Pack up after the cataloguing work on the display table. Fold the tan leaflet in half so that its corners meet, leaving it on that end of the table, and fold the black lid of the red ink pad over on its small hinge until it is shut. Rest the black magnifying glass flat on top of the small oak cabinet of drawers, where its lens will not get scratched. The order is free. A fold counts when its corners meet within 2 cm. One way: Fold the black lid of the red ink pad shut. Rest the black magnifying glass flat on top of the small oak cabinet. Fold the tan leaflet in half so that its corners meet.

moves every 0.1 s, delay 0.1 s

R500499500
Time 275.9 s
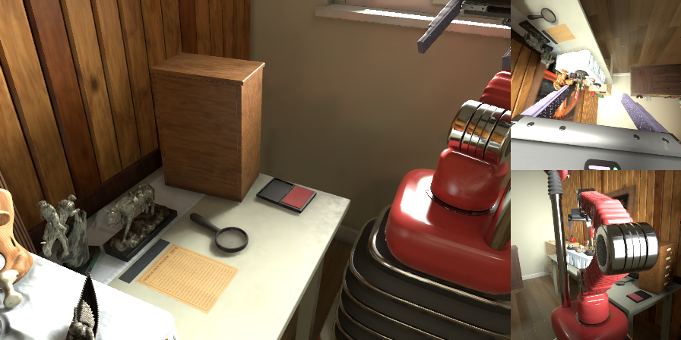C532 R585545404434549442564496423128

R494502500498504497500
R485506501494510492500
R478509502491516488500
R473511503489519485497
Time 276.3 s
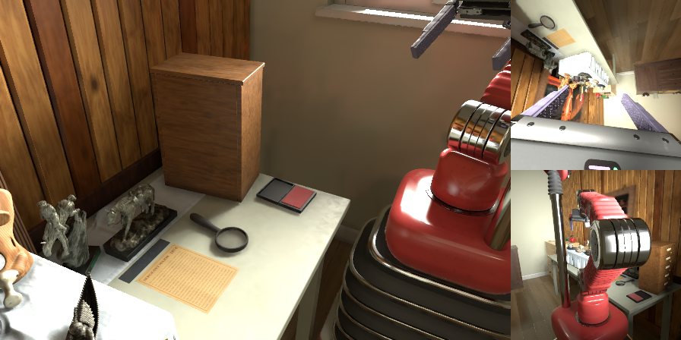C532 R581547404433551446555486418128

R471512503488521484500
R471513504488522484500
R471514505488521485500
R471515507487522486500
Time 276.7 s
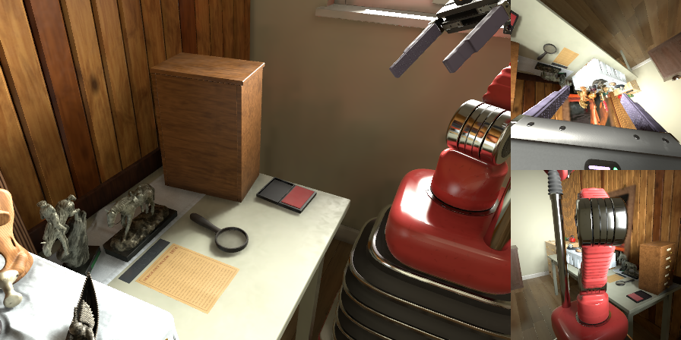C532 R569553405431559457522461411125

R471516508487523486500
R472517510488523487500
R472518511488523488500
R472517512487523488500
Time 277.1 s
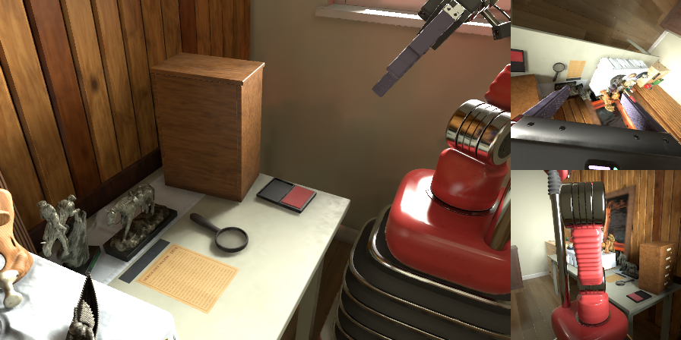C532 R556561409432566468483443420125

R473518513487524488500
R474520515488524489500
R475521517488524490500
R476521518488525491500
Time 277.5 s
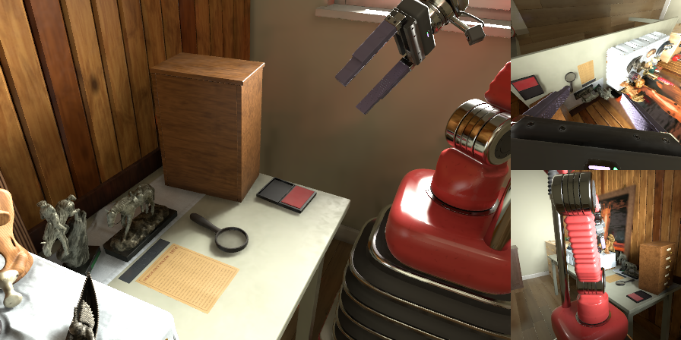C532 R545569415434572478447436444125

R476521519488525491500
R477522519488525491500
R478523520488525491500
R479524522489525492500
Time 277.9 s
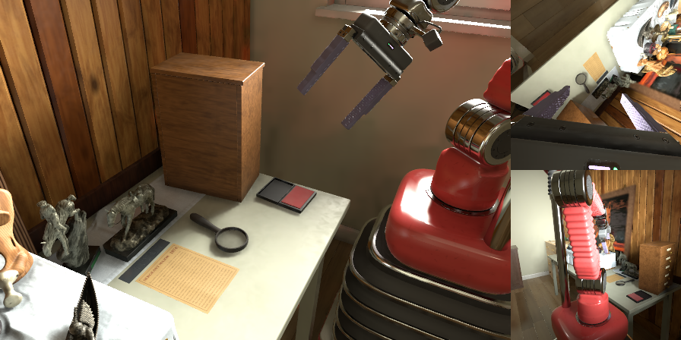C532 R534580424439578488424438481125

R481524523489526493500
R483525524489526493500
R484525525489526494500
R484526526490526494500
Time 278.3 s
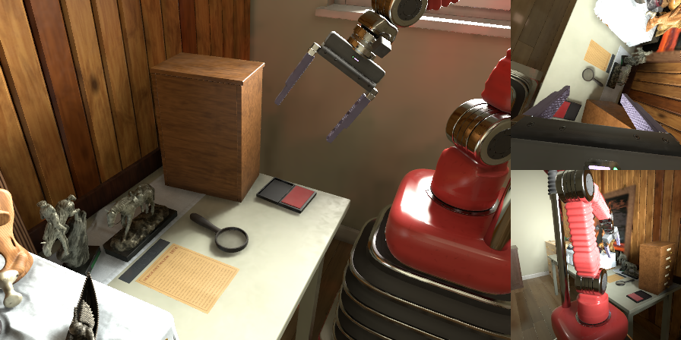C532 R526591434445583496418447523125

R486527526490527494500
R487527527490527494500
R489527528491527495500
R491528528491527495500
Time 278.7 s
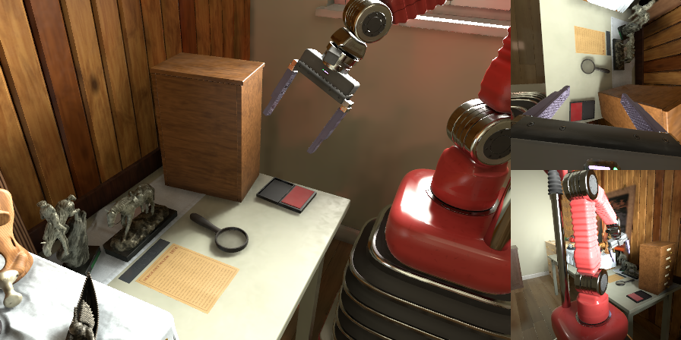C532 R520603446453588502431461561125

R493529528491527496500
R494529529491527496500
R495530530492528496500
R496530530492528496500
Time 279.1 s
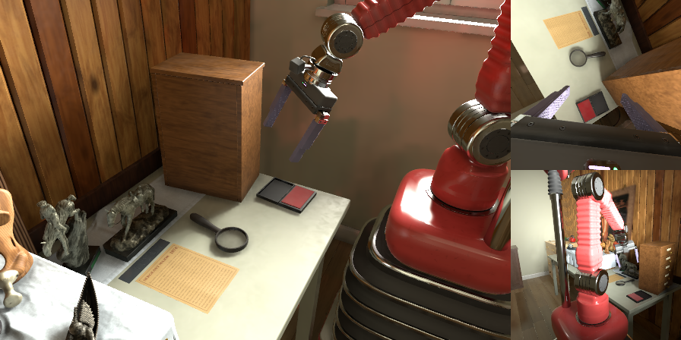C532 R517616458461592507460476589125

R499530529492528496500
R501530529493528496500
R503531529494528497500
R504532529494528497500
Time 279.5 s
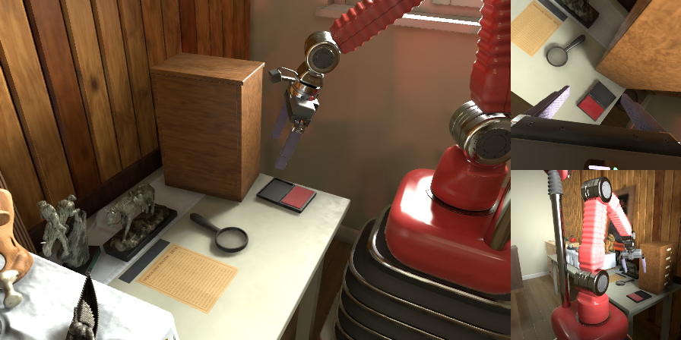C532 R517630471470595510500489599125

R506532529494528497500
R506531529494528497500
R506527525495524497500
R504521519496519498500
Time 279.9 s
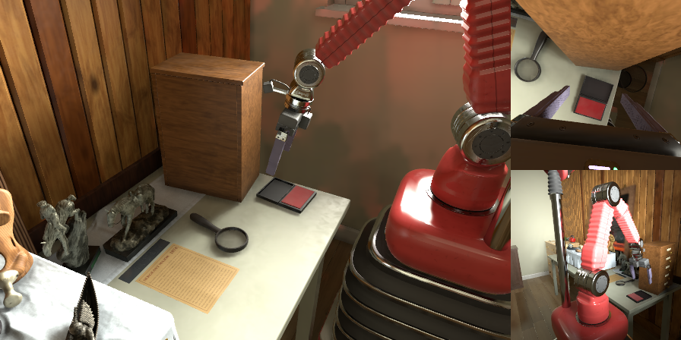C532 R519645484479597511540498592125

R502512511498512499500
R501504505
R501499501500501500500
hold
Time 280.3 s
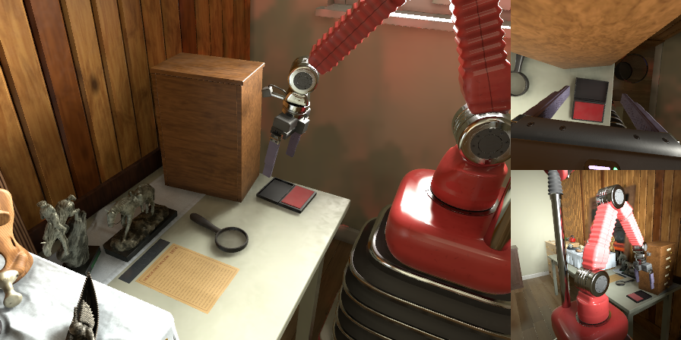C532 R520650488482598511553500585125

hold
R497507500
R492519500500500500497
R488528500
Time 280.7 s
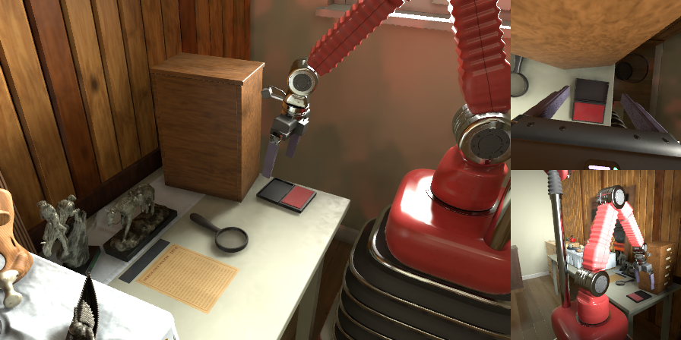C532 R519652488482598511553500585125

R486531500
R488527500
R492520500
R495514500
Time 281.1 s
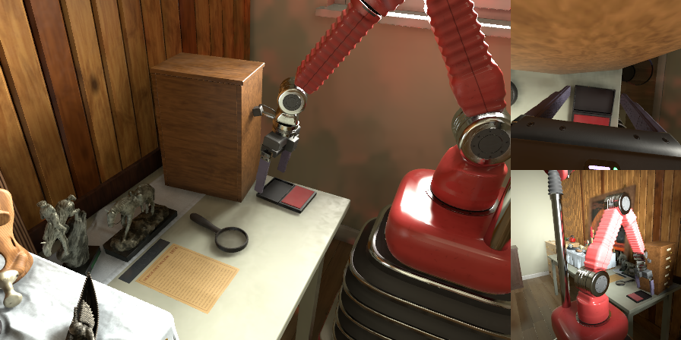C532 R514665488483598511554500584122

R498512501
R498511501
R498510501
R499507501
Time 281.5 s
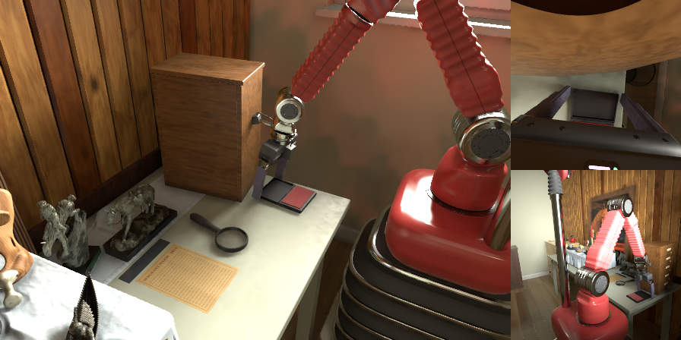C532 R513671488483598511553500584122

R500503501
hold
hold
R500499500
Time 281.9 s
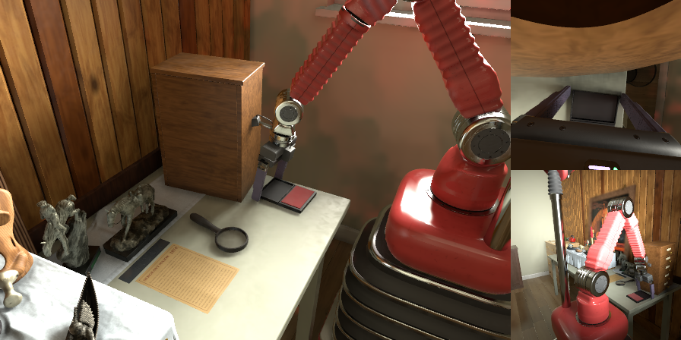C532 R513672488482598511554500584122

R500499500500500500497
R500498500
hold
hold
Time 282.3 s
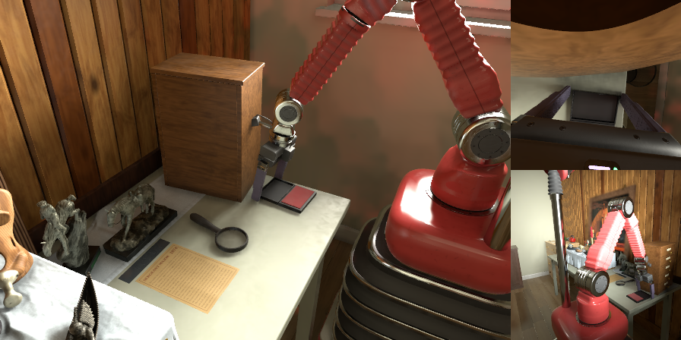C532 R512672488483598511553500584121

R501499500501500500497
hold
R500499499500500500497
R500499500
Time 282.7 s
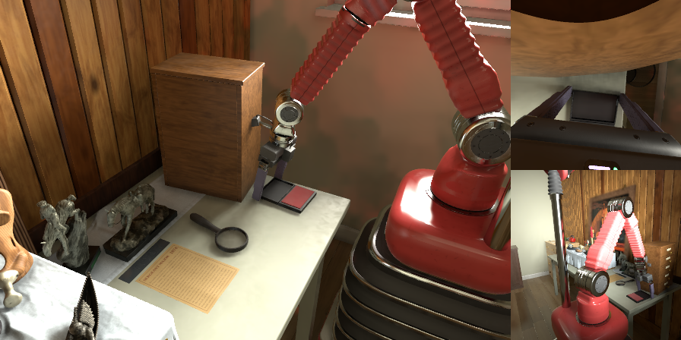C532 R513672488482598511553500584113

R500499500500500500497
hold
R500499500500500500497
hold
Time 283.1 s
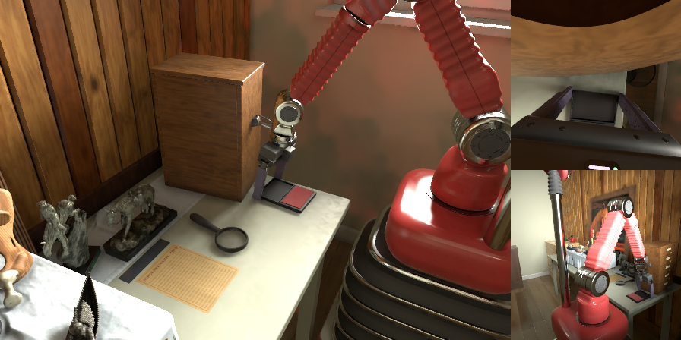C532 R512672488483598511553500585110

R501497500
R501492499500500500496
R501486499500500500509
R502481499
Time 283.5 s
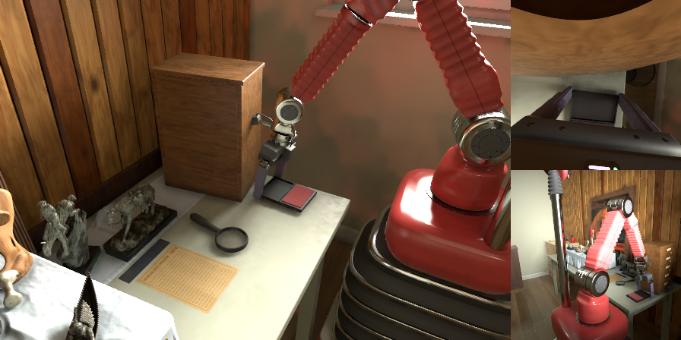C532 R513670488482598511554500584110

R504478498
R506474496
R508472495
R510473494
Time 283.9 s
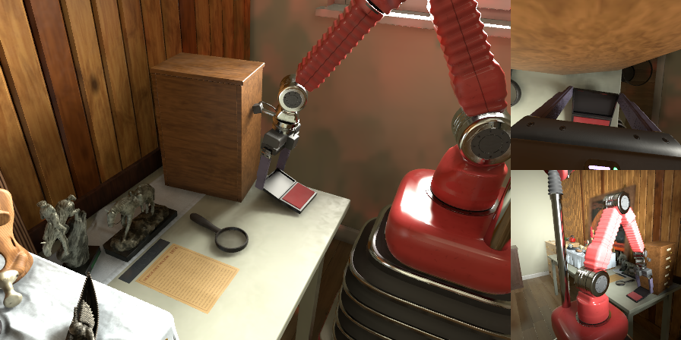C532 R515660487482598511553500584110

R512474493
R515476491
R515479491500500500500
R511488494502500502500
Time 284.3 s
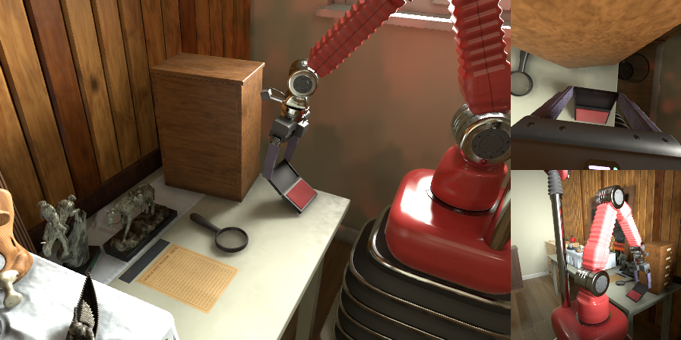C532 R520649484482598511554500584110

R505497497503500505500
R501505500504500507500
R499507502505500508500
R498507502505500508500
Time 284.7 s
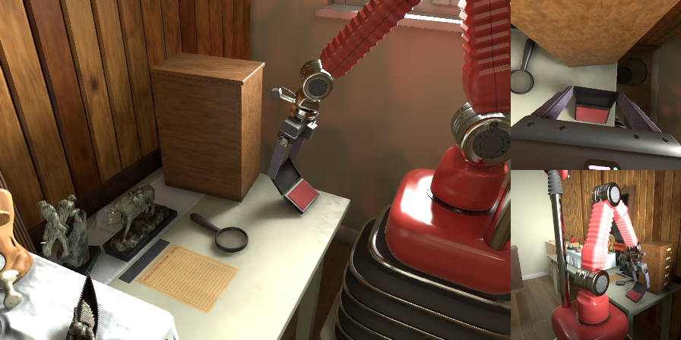C532 R522649483474595516554500584110

R498506502505500507500
R498505502505500506500
R498504502504500506500
R498503502503500505500
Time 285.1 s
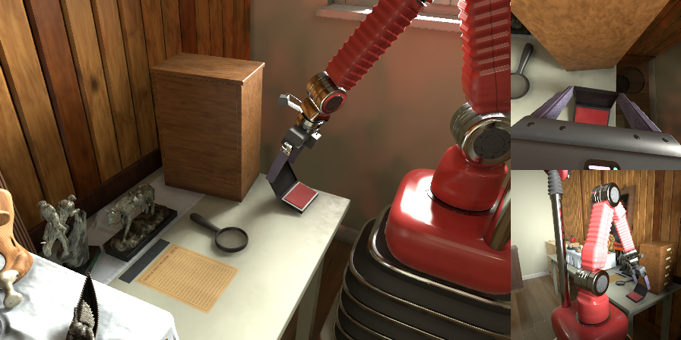C532 R521652483465591522553500585110

R498502501503500504500
R498502501503500504500
R499502501502500504500
R499501501502500504500
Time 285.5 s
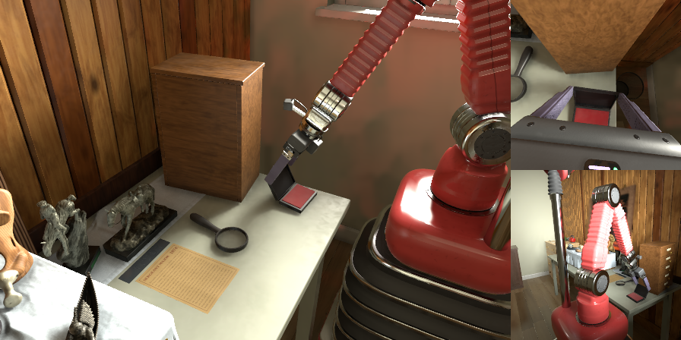C532 R521654483460588526553500585110

R498501501503500504500
R498502500502500504500
hold
hold
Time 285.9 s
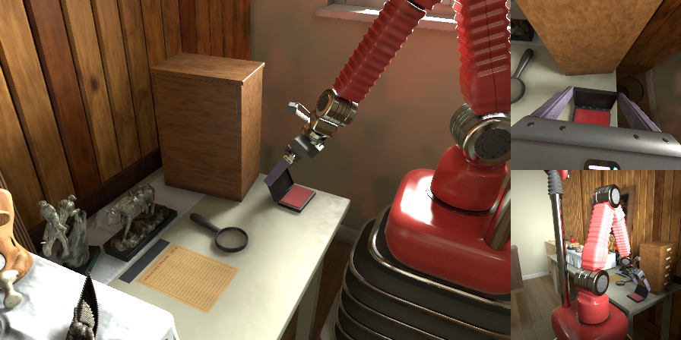C532 R520656484456585528553500585110

hold
hold
hold
R500497500
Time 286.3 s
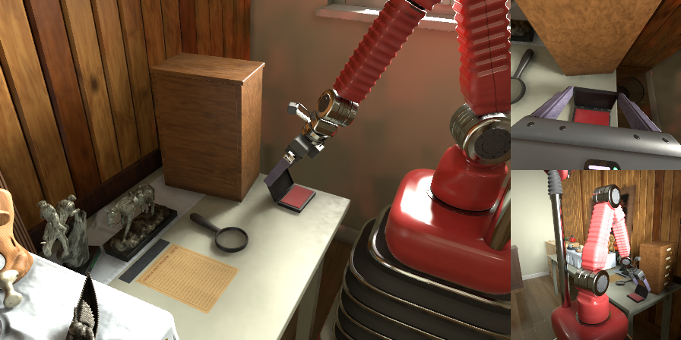C532 R520656484456585528553500585110

hold
hold
R500499500500500500512
hold
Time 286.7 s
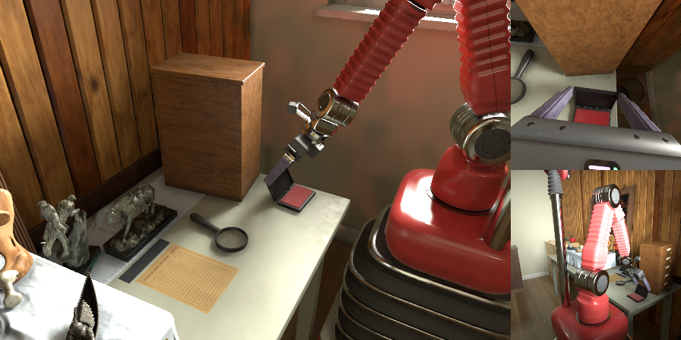C532 R520655484455585528553500585110

hold
hold
hold
hold
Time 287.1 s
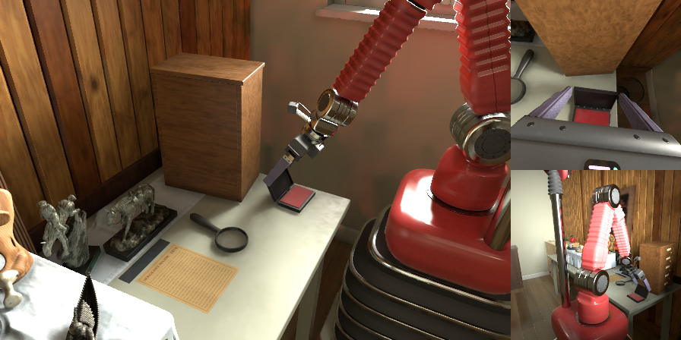C532 R520655484455585528553500585119

hold
R499500501500501499500
R497501503498501497500
R496502504497500495500
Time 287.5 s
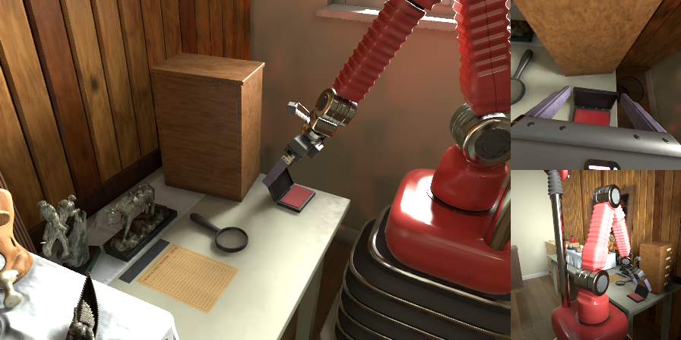C532 R520656484457586528554500584122

R496502503497500495500
R495502502498500496500
R496502502498500496500
R496501502498500496500
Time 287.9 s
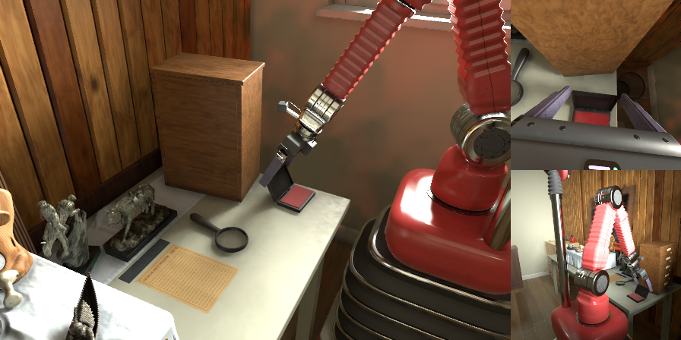C532 R517657485462589524554500584122

R496501502497500496500
R496502503497500496500
R494502504497500495500
R493502504496500494500
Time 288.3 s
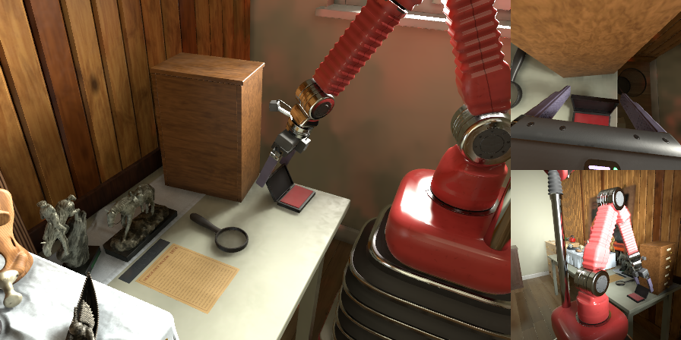C532 R515658487467592521554500584122

R492503504496500493500
R493503503496500494500
hold
R499499500
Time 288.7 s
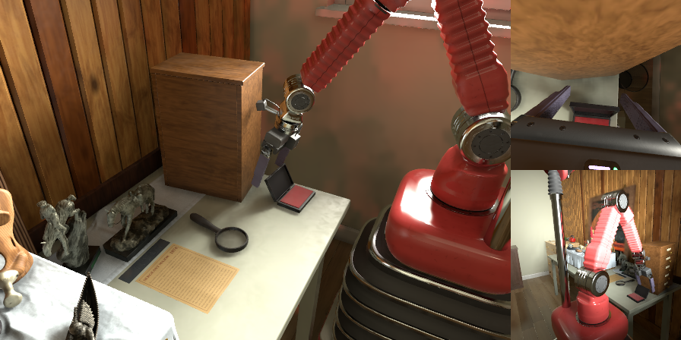C532 R512659489476596516554500584122

hold
R500499500500499500460
hold
hold
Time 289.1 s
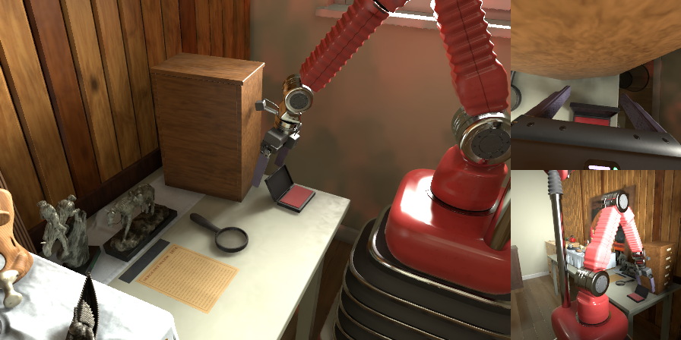C532 R512659489476596516553500584122

hold
hold
hold
hold
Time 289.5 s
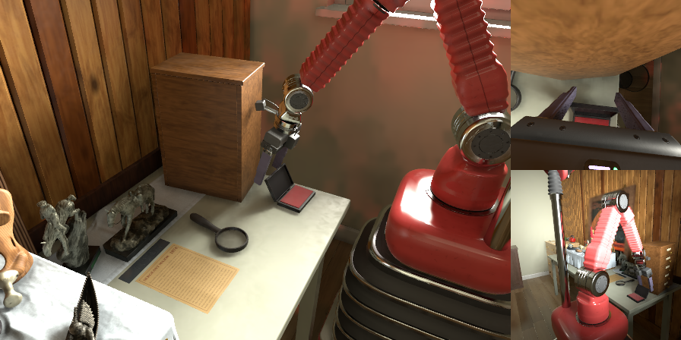C532 R512659489476596516554500584089

hold
R502498498
R507497496
R511495494499500499500
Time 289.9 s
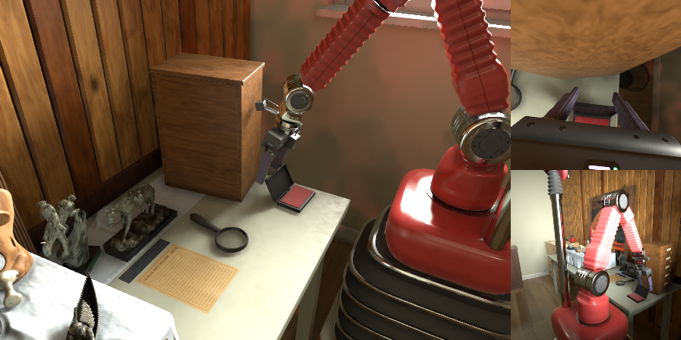C532 R513659488476596516554500584082

R512493493498500497500
R510492493497500496500
R510492493497500496500
R508493494498500497500
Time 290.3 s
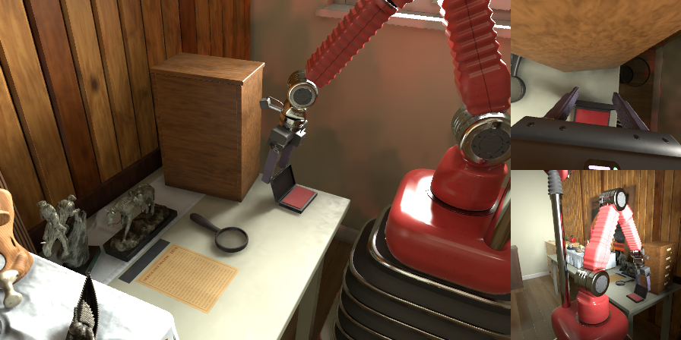C532 R517657486479597513554500584082

R505496497499500498500
R502498499
hold
hold
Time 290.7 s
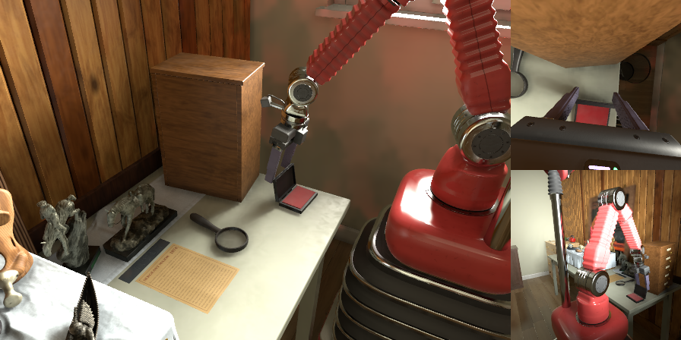C532 R519656484482598512554500584082

R505497497499501498500
R511495494497501496500
R514495491496501495500
R516498490497501495500
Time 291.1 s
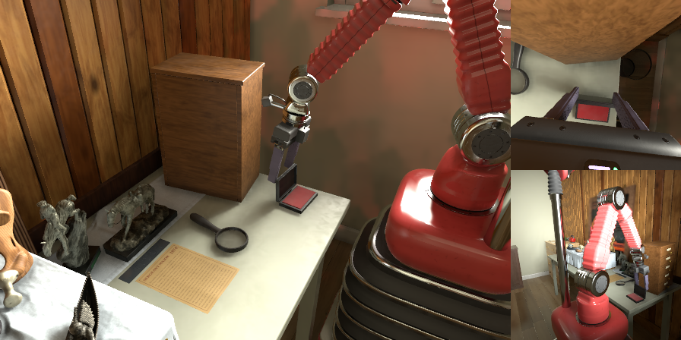C532 R522654483485599509554500584082

R519501488498500496500
R522504486498500497500
R522510486
R520515488
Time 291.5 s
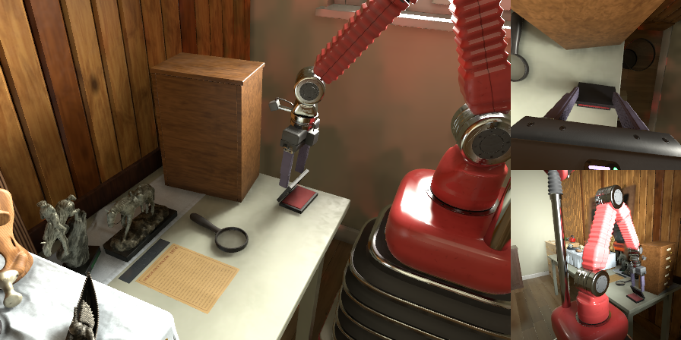C532 R530656477491599506555500584082

R517518490
R513519492
R508517495
R504513498
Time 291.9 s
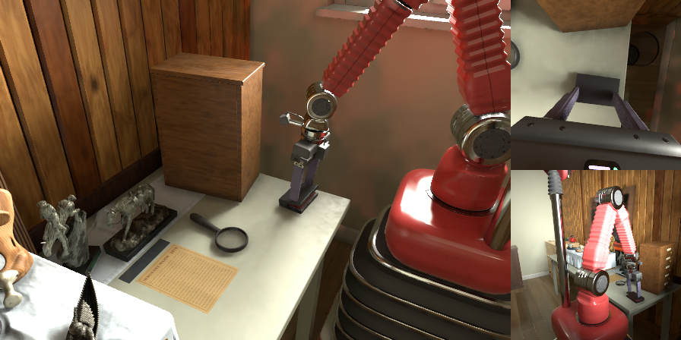C532 R537664473491599506555500584082

R501510499
R500510500
R500509500
hold
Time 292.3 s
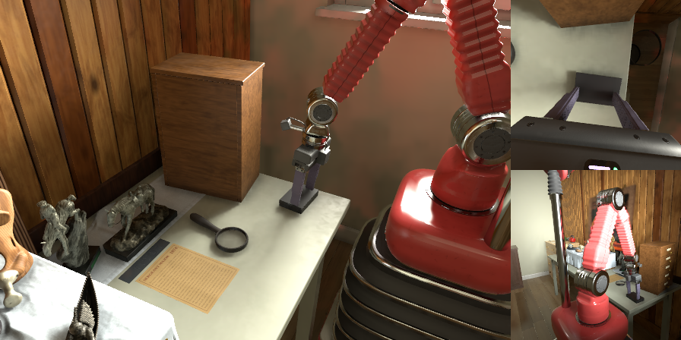C532 R537667473491599506555500584082

hold
R501494500501500501504
R501479499502500503508
R498468495503499505500
R494468491503499504512
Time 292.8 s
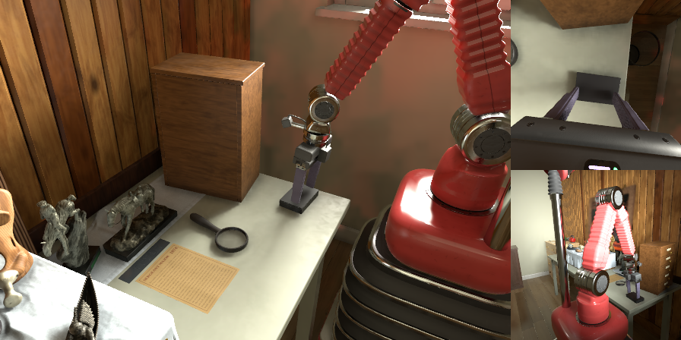C532 R537663473489599507555500584082

R482476482503498504500
R471485473502496504506
R465492467502495504500
R463496464502494504504
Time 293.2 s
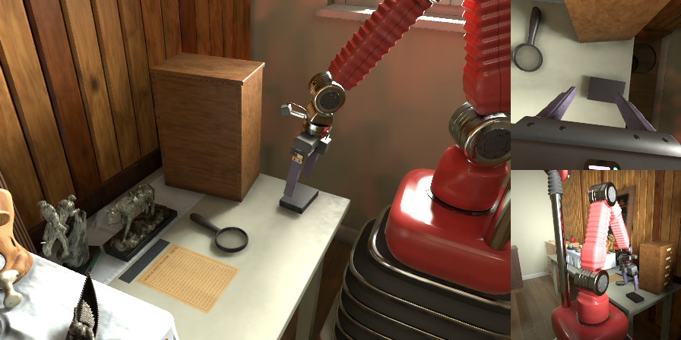C532 R530653465483598510552500586098

R462497463501494504500
R461496464501495504504
R461496464501495504500
R462497463501494504504
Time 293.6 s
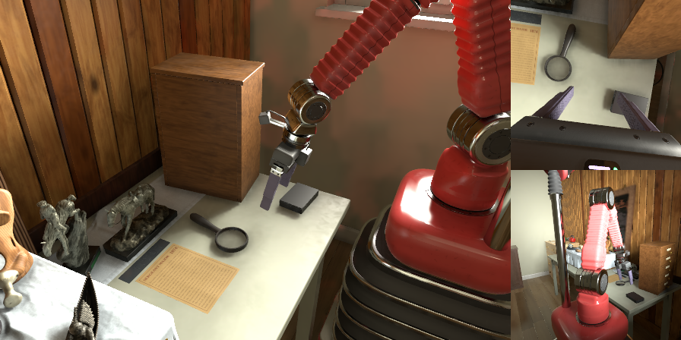C532 R514652449477597512545500589106

R462497463501494505500
R464496465501495505500
R470497471501495503500
R478497479501496502500
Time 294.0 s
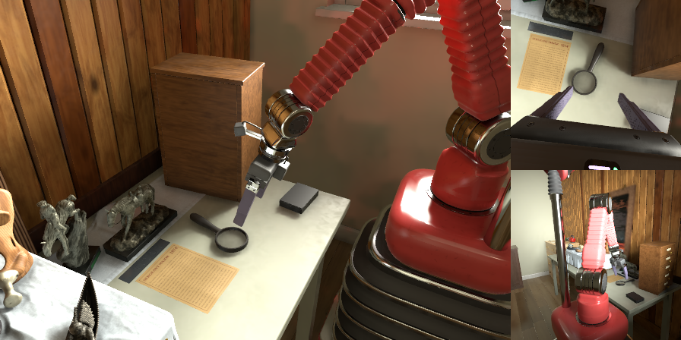C532 R497651434470595512537500593110

R488498489
hold
hold
hold
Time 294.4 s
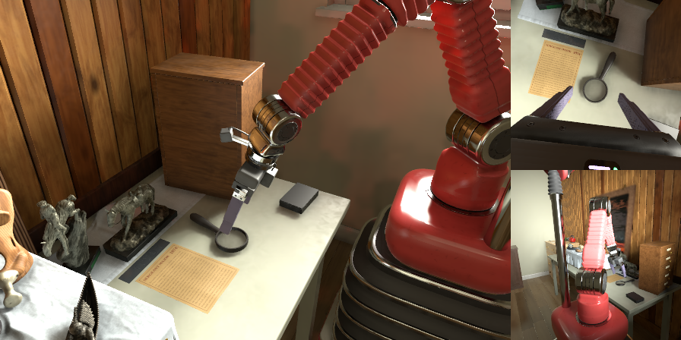C532 R491650428469594512534499594110

R499513501500499501500
R497527501500499501497
R496533502500499500500
R496529501500498500500
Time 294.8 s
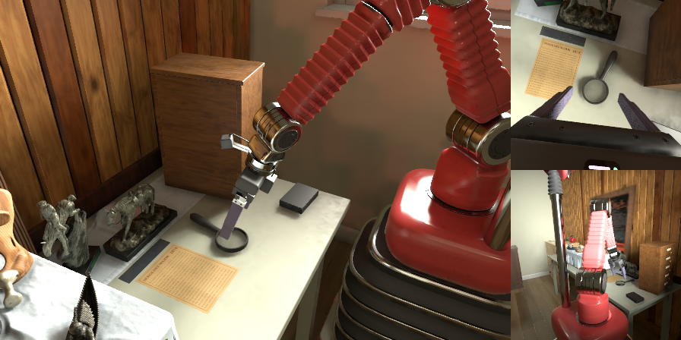C532 R490656428468594511533500594110

R497523501
R497516501
R498513501
R498511501
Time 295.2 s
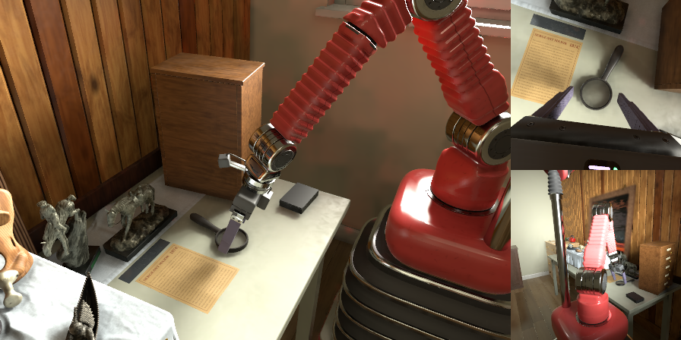C532 R489667429468594511532500595107

R499507501
hold
hold
R500498500500500500496
hold
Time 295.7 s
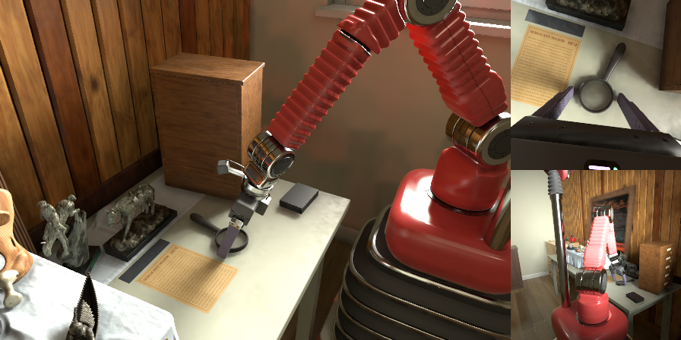C532 R488671429468594511532500595107

hold
hold
hold
R500499500500500500496
hold
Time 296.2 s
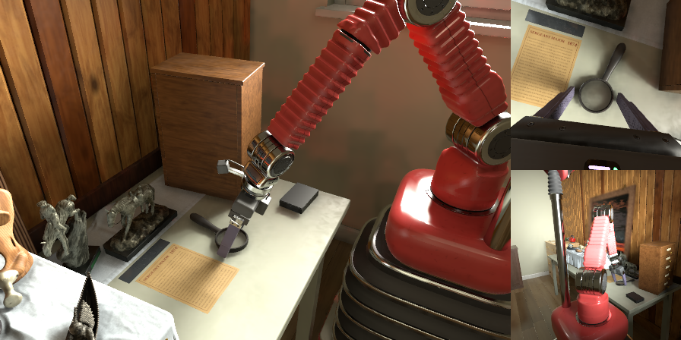C532 R488671429468594511532500595103

R500499500500500500496
hold
R500499499500500500496
hold
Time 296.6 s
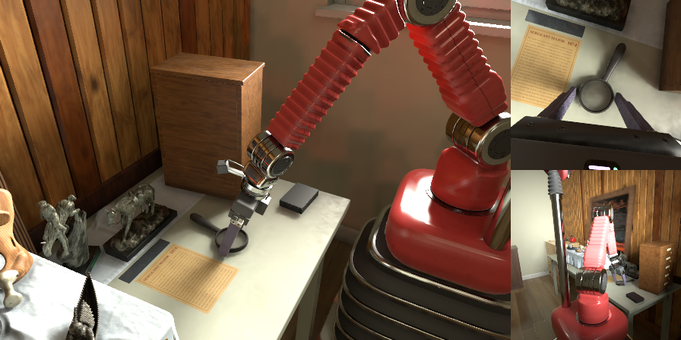C532 R488671429468594511532500595095

R501499500500500500496
hold
R500498500500500500496
hold
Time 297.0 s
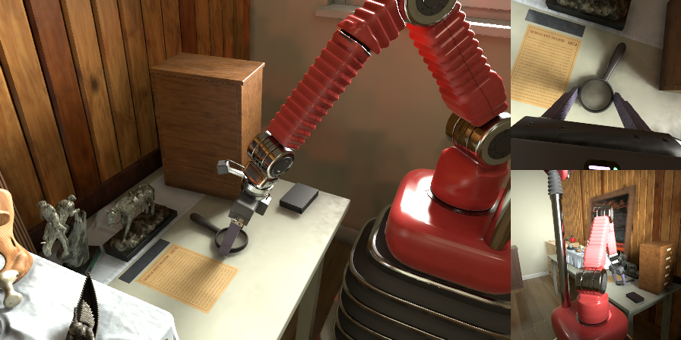C532 R488671429468594511532500595087

R500499500500500500496
hold
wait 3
R500484500
R501469500
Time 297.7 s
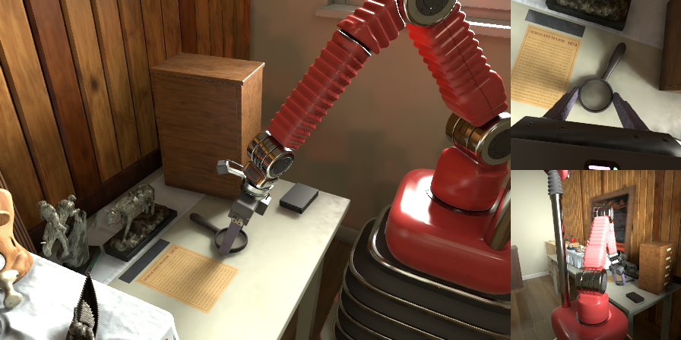C532 R488671429468594511532500595084

R502462500
R504461501500499500500
R510458503500498500500
R517457505500497500500
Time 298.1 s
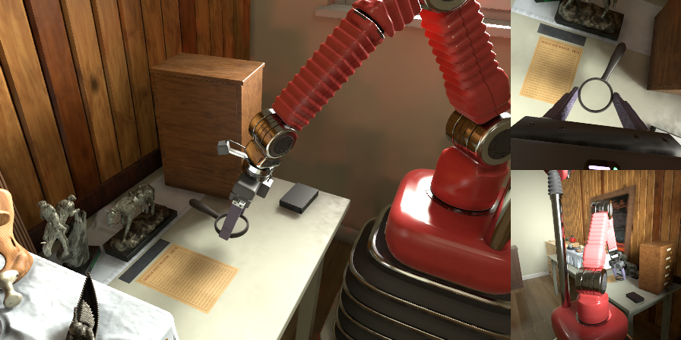C532 R489657429468594511531500595084

R524456506500496500500
R528454507500496500500
R530453508500496500500
R530453509500495499500
